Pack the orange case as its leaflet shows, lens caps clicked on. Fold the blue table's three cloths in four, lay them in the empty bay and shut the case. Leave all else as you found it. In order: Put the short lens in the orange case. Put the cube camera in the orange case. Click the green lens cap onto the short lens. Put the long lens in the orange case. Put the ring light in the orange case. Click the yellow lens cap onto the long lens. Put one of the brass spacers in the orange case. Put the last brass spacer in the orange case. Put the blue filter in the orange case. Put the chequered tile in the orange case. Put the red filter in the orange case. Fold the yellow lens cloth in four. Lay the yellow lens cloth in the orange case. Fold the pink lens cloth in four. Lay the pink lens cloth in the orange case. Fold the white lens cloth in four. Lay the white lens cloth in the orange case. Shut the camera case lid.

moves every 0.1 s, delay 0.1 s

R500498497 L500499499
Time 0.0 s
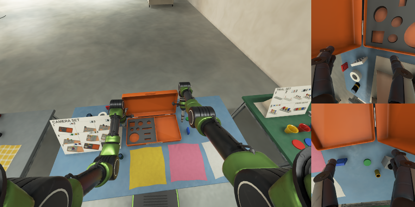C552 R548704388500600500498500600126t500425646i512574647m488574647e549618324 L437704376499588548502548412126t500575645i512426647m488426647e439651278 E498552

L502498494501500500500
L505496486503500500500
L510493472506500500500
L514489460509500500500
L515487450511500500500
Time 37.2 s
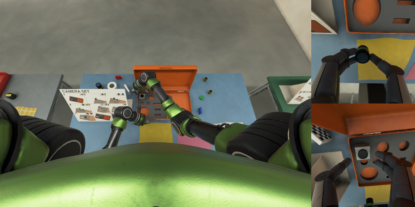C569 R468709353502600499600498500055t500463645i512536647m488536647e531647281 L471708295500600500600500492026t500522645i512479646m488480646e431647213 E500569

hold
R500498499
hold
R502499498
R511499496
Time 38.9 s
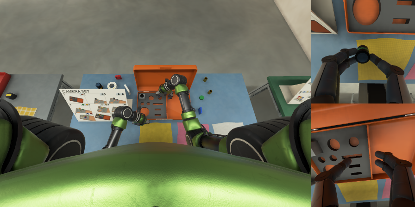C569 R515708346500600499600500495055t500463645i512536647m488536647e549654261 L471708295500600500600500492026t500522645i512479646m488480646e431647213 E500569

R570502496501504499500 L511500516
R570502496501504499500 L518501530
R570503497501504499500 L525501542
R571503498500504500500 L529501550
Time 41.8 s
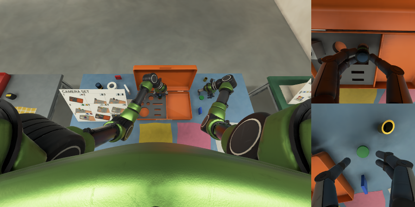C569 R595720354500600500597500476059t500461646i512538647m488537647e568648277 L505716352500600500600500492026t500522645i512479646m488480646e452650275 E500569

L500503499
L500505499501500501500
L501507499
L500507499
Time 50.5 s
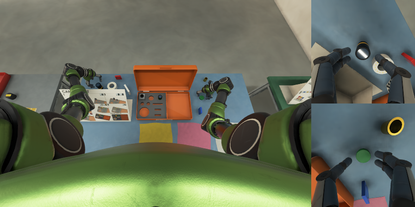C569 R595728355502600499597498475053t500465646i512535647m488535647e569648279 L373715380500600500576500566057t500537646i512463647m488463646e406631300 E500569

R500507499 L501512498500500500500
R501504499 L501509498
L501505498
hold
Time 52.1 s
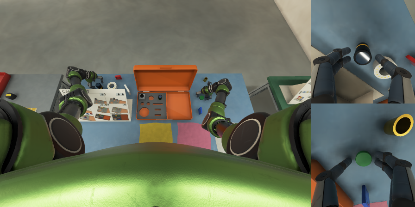C569 R595731355502600500597498475054t500464645i512535647m488535647e570647280 L374721380500600500576500565058t500538646i512463646m488463646e404629302 E500569

hold
Lt500495500i500505500m500505500
Lt500495500i500505500m500505500
Lt500495500i500505500m500505500
Lt500495500i500505500m500505500
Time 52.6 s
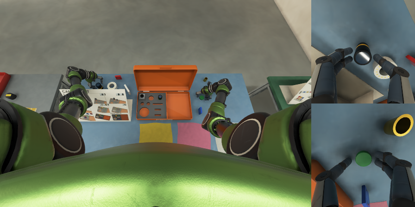C569 R595731355502600500597498475054t500464645i512535647m488535647e570647280 L374721380500600500576500565047t500532646i512468647m488468646e404629302 E500569

Lt500495500i500505500m500505500
Lt500495500i500505500m500505500
Lt500499500i500505500m500505500
Lt500498500i500501500m500501500
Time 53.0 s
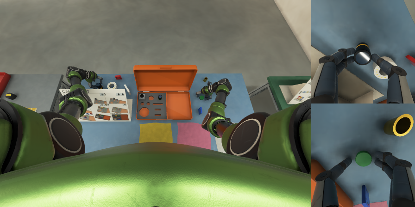C569 R595731355502600500597498475054t500464645i512535647m488535647e570647280 L374721380500600500576500565036t500527646i512474647m488474647e404629302 E500569

Lt500493498i500504499m500504499
Lt500488496i500507498m500507498
Lt500485495i500510497m500510497
hold
Rt500498501 Li500510497m500511497
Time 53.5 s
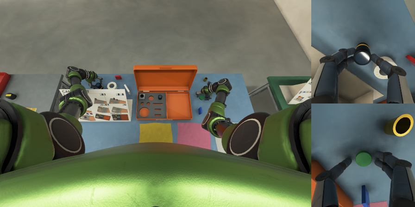C569 R595731355502600500597498475054t500464646i512535647m488535647e570647280 L374721380500600500576500565034t500525645i512475646m488474647e404629302 E500569

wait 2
Rt500502500i500498500m500498500
R500500499t500506499i500495499m500495499
Rt500511498i500492499m500492499
Rt500516496i500488498m500488498
Rt500516496i500487498m500487498
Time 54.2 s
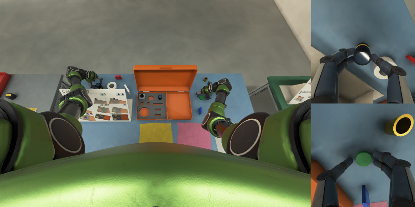C569 R595732355502600500597498475040t500471644i512529646m488529646e570647280 L374721380500600500576500565034t500525645i512475646m488474646e404629302 E500569

Rt500513497i500488498m500488498
Rt500512497i500489498m500488497
Rt500512497m500488497
Ri500489497
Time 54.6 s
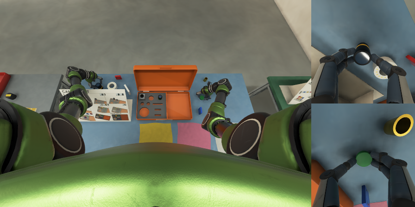C569 R595731354502600500597498475032t500476644i512525646m488525646e570647280 L374721379500600500576500565034t500525645i512475646m488474646e404629302 E500569

hold
Rt500513496
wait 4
R502500499
hold
hold
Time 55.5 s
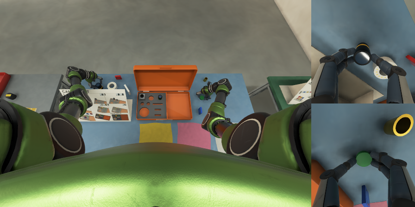C569 R595732354502600500597498475032t500476644i512525646m488525646e570647280 L374721379500600500576500565034t500525645i512475646m488474646e404629302 E500569

hold
hold
R501499499 L501493498
R500497499 L502486498
R500495499 L508475497500502500500
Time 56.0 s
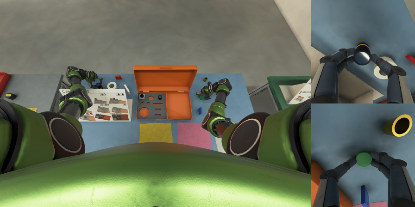C569 R596732355502600500597498475032t500476644i512525646m488525646e570647280 L374720379500600500576500565034t500525645i512475646m488474647e405630301 E500569

R500492498 L517467495500504500500
R500489497 L531464492500508500500
R499486496 L542465489500511500500
R498484494 L550468488500513500500
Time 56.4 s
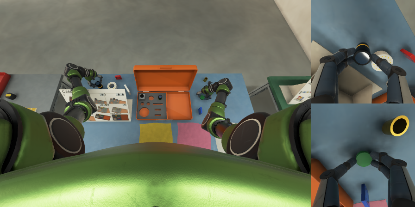C569 R596729354502600500597498475032t500476644i512525646m488525646e569648278 L379711378500600500579500562034t500525645i512475646m488474647e412638294 E500569

R497481492 L554470487500513500500t500488497i500511497
R496479491 L555471487500514500500
R496476490 L556471487500514500500
R495475489 L556470488500514499500
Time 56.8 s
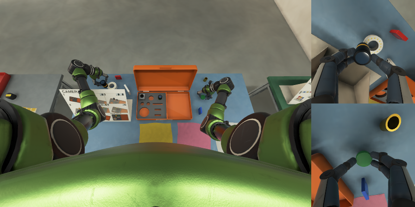C569 R595724353502600500597498475032t500476644i512525646m488525646e567649276 L393703375500600501586500551034t500526645i512475646m488474646e419643289 E500569

R495475489 L556470487500514499500
R496478490 L555471487499514499500
R497483492 L556473486499513500500
R498489494 L556475486499512500500
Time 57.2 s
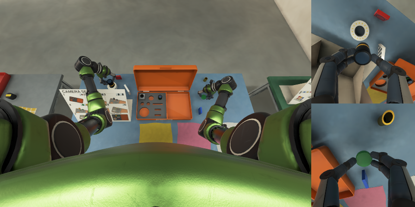C569 R593716349502600500597498475032t500476644i512525646m488525646e564651271 L413693371500600501593500536034t500526645i512475646m488474646e428647283 E500569

L557477484500512499500
L558479483500511499500
L558482481500510499500
L558485480500509499500
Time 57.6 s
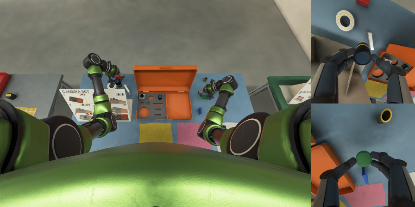C569 R593714348502600500597498475032t500476644i512525646m488525646e564651270 L428687367500600501597500525034t500526645i512475646m488474646e432649280 E500569

L558488479500508500500
L558490478500507500500
L559491478500506500500
L559492477500506499500
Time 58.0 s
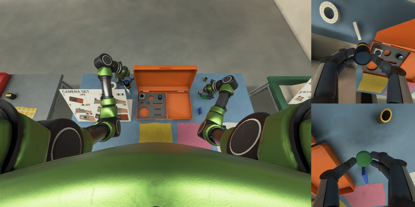C569 R592714348502600500597498475032t500476644i512525646m488525646e564651270 L449682360500600501599500516034t500526645i512475646m488474646e439651274 E500569

L559493477500505499500
L558497477
L557501479499498499500
L552510483499491499500
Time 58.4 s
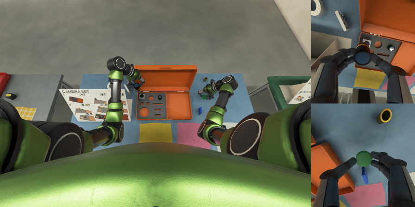C569 R592714349502600500597498475032t500476644i512525646m488525646e564651270 L465681355500600501599500511034t500526645i512475646m488474646e442652270 E500569

L544518487500484499500
L533524492501479499500
L523528495501476499500
L515528498501475499500
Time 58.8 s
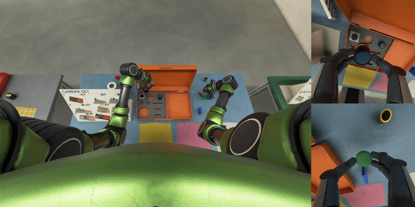C569 R592714349502600500597498475032t500476644i512525646m488525646e564651270 L480685350500600500597500524034t500526645i512475646m488474646e444653265 E500569

L510529500500475500500
L508529501501475500500
L507530502501475500500
L507531502501477500500
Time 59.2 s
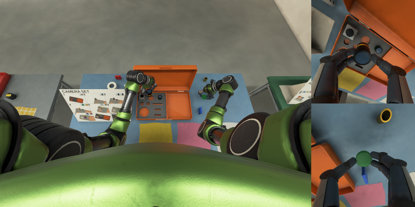C569 R592714349502600500597498475032t500476644i512525646m488525646e564651271 L484695350500600500587500549034t500526645i512475646m488474646e444654260 E500569

L506532503501481499500
L504530503501487500500
L501527503
L500521503500496500500
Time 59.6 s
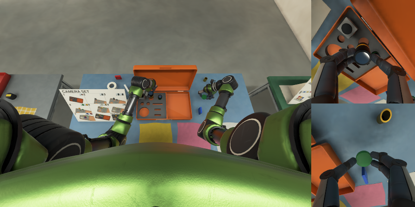C569 R592714349502600500597498475032t500476644i512525646m488525646e564651271 L486705352500600500574500567034t500526645i512475646m488474646e443654258 E500569

L499515502
L499509501
hold
hold
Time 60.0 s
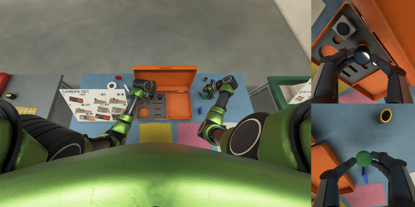C569 R592714349502600500597498475032t500476644i512525646m488525646e564651270 L487711353500600500572500570034t500526645i512475646m488474646e444654259 E500569

Lt500488497m500512496
hold
hold
hold
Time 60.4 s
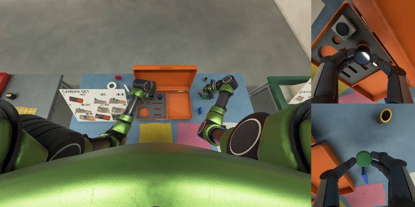C569 R592714349502600500597498475032t500476644i512525646m488525646e564651271 L487711353500600500572500570034t500526645i512475646m488475646e444654259 E500569

hold
R499498499 L498499499
R498498500
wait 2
R499499499
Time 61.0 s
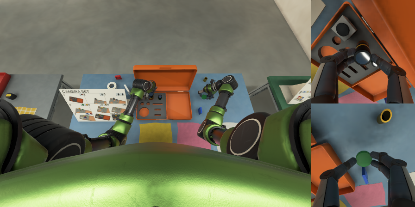C569 R592714349502600500597498475032t500476644i512525646m488525646e564651271 L486711353500600500572500569034t500526645i512475646m488475646e444654259 E500569

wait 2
L499500499
L499502500500501500500
L498505500
L498506500501501500500
L498506500
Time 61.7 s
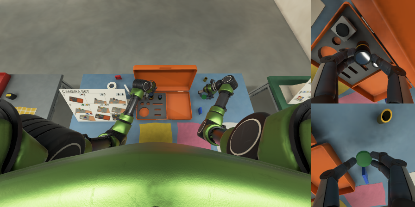C569 R592714349502600500597498475032t500476644i512525646m488525646e564651271 L486712353500600500572500569034t500526645i512475646m488475646e444654259 E500569

L499506499
L499505499
L500505499
L500504499
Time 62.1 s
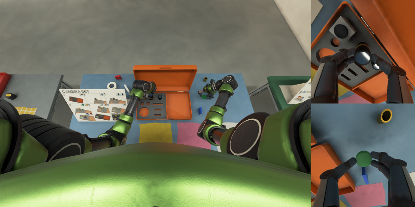C569 R592714349502600500597498475032t500476644i512525646m488525646e564651270 L486715353500600501573500569034t500526645i512475646m488475646e444654259 E500569

L500504499
L499503499
L499502499
L499501499
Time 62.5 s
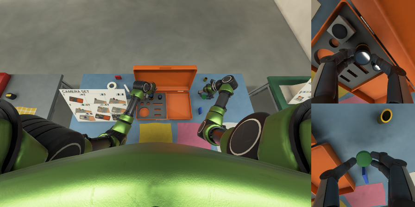C569 R592714349502600500597498475032t500476644i512525646m488525646e564651270 L486716353500600501573500569034t500526645i512475646m488475646e444654259 E500569

hold
hold
hold
L499501499
L499503499
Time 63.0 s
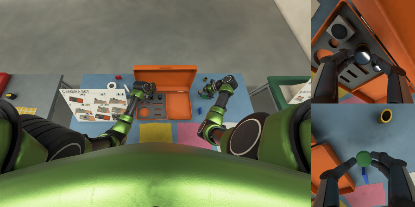C569 R592714349502600500597498475032t500476644i512525646m488525646e564651270 L486717353500600501573499569034t500526645i512475646m488475646e444654259 E500569

L499505499
L500506499
hold
hold
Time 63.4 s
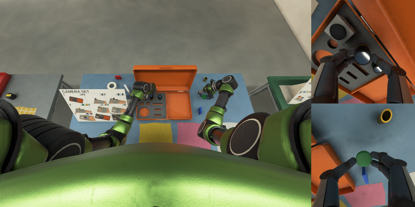C569 R592714349502600500597498475032t500476644i512525646m488525646e564651270 L486719353500600501573499569034t500526645i512475646m488475646e444654259 E500569

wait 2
L499500499t500491498i500508498m500508498
Lt500497499i500503499m500503499
Lt500501500i500499500m500499500
Lt500502500i500498500m500498500
Lt500503500i500497500m500497500
Lt500504500i500496500m500496500
Lt500507500i500493500m500494500
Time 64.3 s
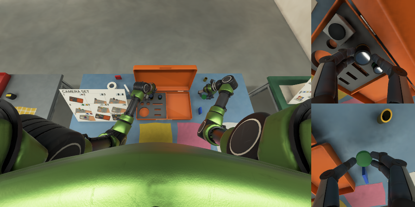C569 R592714349502600500597498475032t500476644i512525646m488525646e564651271 L486719353500600501573499569039t500529646i512473646m488473646e444654260 E500569

Lt500505500
hold
hold
Li500499500
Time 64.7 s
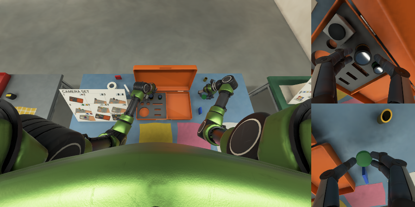C569 R592714349502600500597498475032t500476644i512525646m488525646e564651271 L486719353500600501573499569051t500535646i512467646m488467646e444654259 E500569

hold
Rt500512497i500489497 L499499499
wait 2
L499493499
L499486499t500501500i500499500m500498500
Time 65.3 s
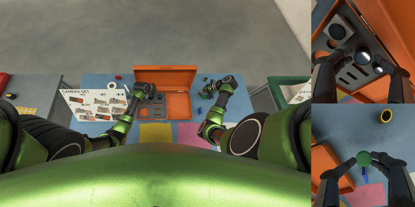C569 R592714349502600500597498475032t500476644i512525646m488525646e564651271 L486719353500600501573499569051t500535646i512466646m488467646e444654259 E500569

L500474498500502500500
L501463498500505500500t500503500i500496500m500496500
L503452498500510500500t500503500
L505444497499514500500t500504500i500496500m500496500
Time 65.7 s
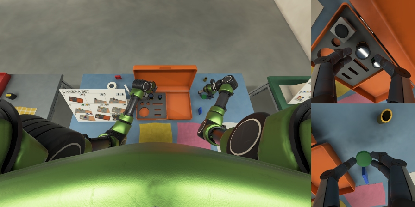C569 R592714349502600500597498475032t500476644i512525646m488525646e564651271 L486711353500600501575499567055t500537645i512464646m488464646e444654259 E500569

L506439498499518500500t500504500i500496500m500496500
R498499499 L504438498499520500500t500504500i500496500m500496500
R490498497500501500500 L495440500500522500500t500505500i500495500m500495500
R480496495500502500500 L484444502500522500500
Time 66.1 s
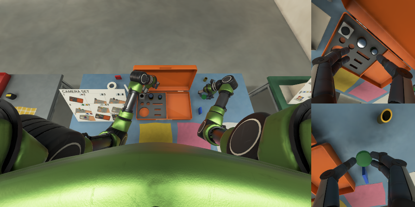C569 R592714349502600500597498475032t500476644i512525646m488525646e564651271 L488693353500600501586500552064t500541645i512460646m488460646e445654262 E500569

R465494492500504500500 L469455506499521500500t500504500i500496500m500496500
R452491489500505500500 L455469510499519500500t500504500i500496500m500496500
R443490487501506501500 L445484513499515500500
R440490487501506501500 L440495514500513500500t500503500i500496500m500496500
